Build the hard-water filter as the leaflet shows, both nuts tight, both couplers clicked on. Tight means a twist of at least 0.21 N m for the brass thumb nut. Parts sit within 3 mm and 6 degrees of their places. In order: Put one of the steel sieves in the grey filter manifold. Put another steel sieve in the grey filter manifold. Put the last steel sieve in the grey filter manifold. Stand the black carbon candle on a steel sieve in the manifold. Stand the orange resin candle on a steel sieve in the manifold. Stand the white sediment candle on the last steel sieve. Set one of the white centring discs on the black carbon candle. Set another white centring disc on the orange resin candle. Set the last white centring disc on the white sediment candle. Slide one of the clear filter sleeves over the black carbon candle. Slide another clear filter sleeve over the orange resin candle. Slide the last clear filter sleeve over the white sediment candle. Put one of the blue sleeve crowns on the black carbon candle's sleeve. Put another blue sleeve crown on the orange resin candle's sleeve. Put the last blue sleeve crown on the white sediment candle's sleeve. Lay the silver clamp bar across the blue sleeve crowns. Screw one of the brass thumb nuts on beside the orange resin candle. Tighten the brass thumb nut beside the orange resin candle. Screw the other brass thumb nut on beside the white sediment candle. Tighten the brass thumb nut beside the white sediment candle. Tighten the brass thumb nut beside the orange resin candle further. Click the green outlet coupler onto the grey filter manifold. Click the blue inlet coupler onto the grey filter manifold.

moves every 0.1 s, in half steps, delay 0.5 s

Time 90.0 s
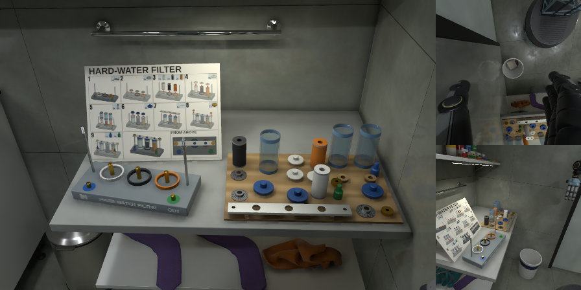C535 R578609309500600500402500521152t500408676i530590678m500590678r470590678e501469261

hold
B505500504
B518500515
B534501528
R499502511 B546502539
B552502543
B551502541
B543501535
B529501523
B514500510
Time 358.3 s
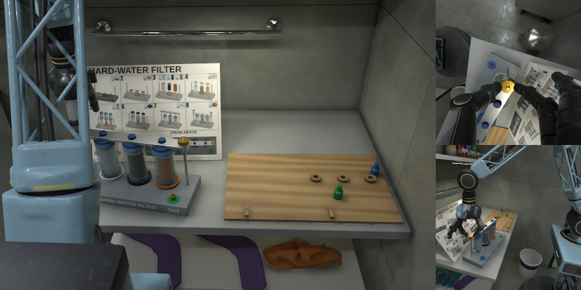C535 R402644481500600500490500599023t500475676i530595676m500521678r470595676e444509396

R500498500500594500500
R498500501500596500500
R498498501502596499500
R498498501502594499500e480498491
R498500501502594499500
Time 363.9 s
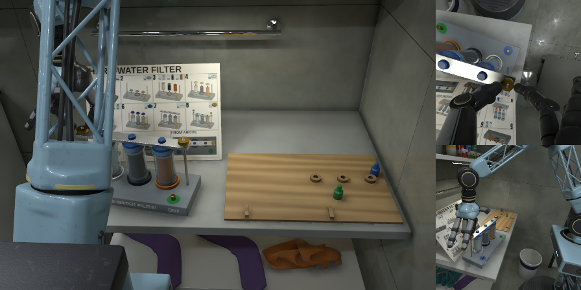C535 R401642481500600499400500496023t500475676i530624657m500522678r470625657e457512400

R499500498500506500500t500503499m500493498r500499501
R500500500500508500500t500503499i500497503m500492497r500496503
R500502500500514500500t500505499i500495504m500491497r500495505
R500504500500540500500m500493498r500495505
R501508502500568500500t500504499m500493498r500495504
R501508502500584500500t500505498i500497503m500492497r500498501
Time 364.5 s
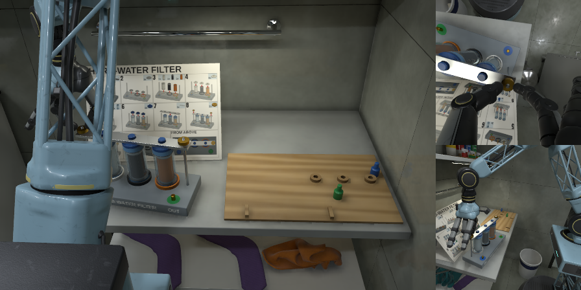C535 R402642481500600499400500498018t500478676i530624657m500519679r470625657e457512400

R503510500500588500500t500505498i500496503m500491497
R503510500500588500500t500506498i500495504m500490497r500504497e476496493
R503510500500588500500i500498501m500490497r500504497
R504510499500588500500t500505499i500497502m500489496
R503510497500588500500t500506498m500487495r500501499
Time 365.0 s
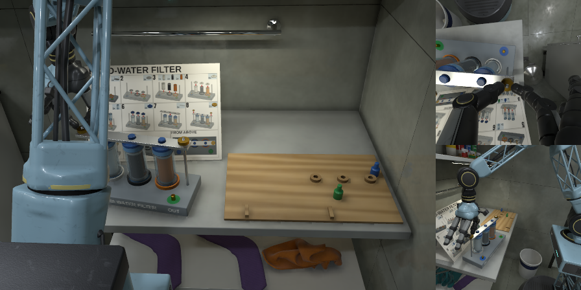C535 R401642481500600499404500527012t500480675i530619661m500515677r470619662e453511399

R503510497500588500500
R503510497500588500500t500507498i500497502m500485494r500499500
R500510497497588500500t500508497i500497502m500484493r500498502
R500510497497588500500i500497502m500483493r500495503
R502510496499588498500t500509497i500497502m500481492r500494504
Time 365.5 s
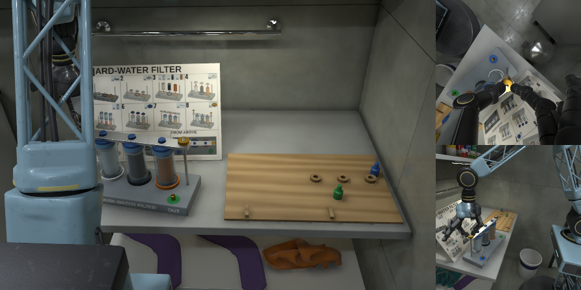C535 R401642482499600500451500587008t500483674i530615665m500514677r470617663e446509396

R503510495500588500500
R503510495499588498500t500510496i500497502m500480491r500495503
R502510493497586500500t500510496m500478491
R501512494497576500500t500511495i500497502m500477490r500496503
R499512493499562498500
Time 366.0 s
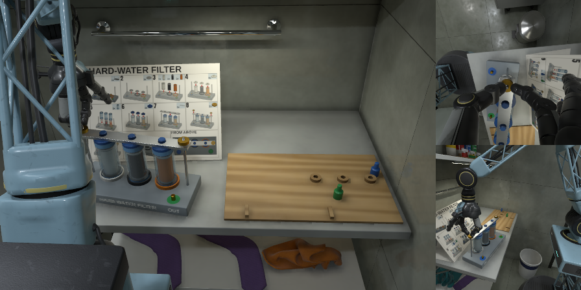C535 R402642482499600500526501596008t500483674i530611668m500514677r470615665e439508394

R499512493499552498500t500513494i500497501m500475488r500497502e490502500
R499514493497548500500
R499514493498542501500t500514494i500498501m500472487
R498514491498538501500t500515493i500498501m500472486r500498501
R498514491497534500500m500471485r500497501
